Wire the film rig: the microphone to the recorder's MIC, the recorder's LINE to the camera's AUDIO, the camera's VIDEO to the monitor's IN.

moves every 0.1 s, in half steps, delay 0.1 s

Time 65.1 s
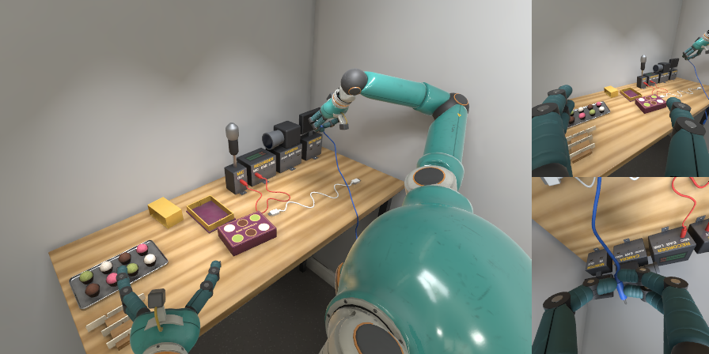C532 R545606504475579556408499461003t500487630i512505632m488511632e629582472 L454602342479507598598508520126t500575645i512426647m488426647e512600226

R527420490529504514500
R526420489529504514500t500507496i500493496
R524420491528504513500t500508496m500492496e523498482
R526420492528506513500t500506496i500494496m500493496e517502488
R526420492526506512500e513500490
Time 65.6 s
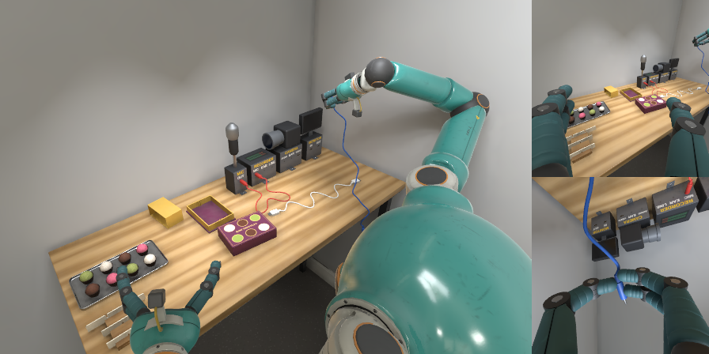C532 R552584502469557576407497464003t500487630i512504632m488511632e638580465 L454602342479507598598508520126t500575645i512426647m488426647e512600226

R526420492524506511500e509500494
R526420492526506509500
R526420492526508509500t500508496i500493496
R526420492527508508500m500492496
R524418491525508506500t500506497i500494496m500494496
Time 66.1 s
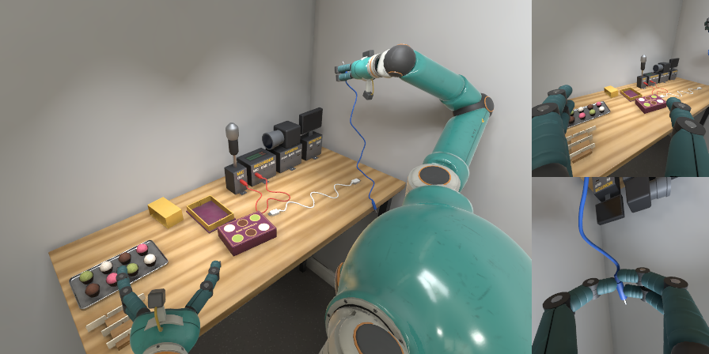C532 R559561500469533589405495469003t500487629i512504631m488511632e640579463 L454602342479507598598508521126t500575645i512426647m488426647e512600226

R526418492524508505500
R526420495525508504500
R527422500523508502500
R532434521517508500500
R536454545511510496500t500507496i500493496m500493496
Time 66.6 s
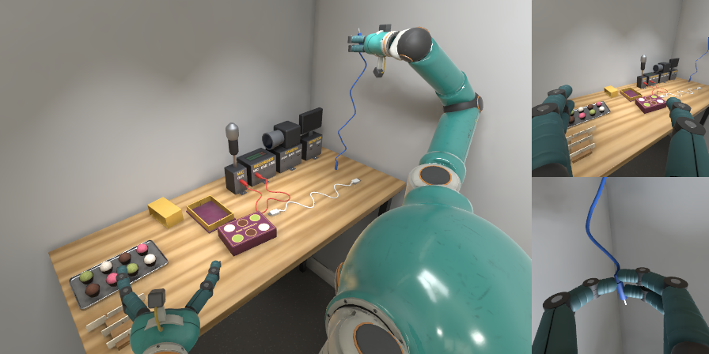C532 R567539500475512596403498475003t500487629i512504631m488511632e635579467 L454602342479507598598508520126t500575645i512426647m488426647e512600226

R533488565502512491500t500508496m500492496
R525516576493512490500t500509495i500492495m500492495
R523530580486510489500t500507496i500493496m500493496
R523534580484508491500t500506497i500494497e504504498
R523536580485508494500e504504498
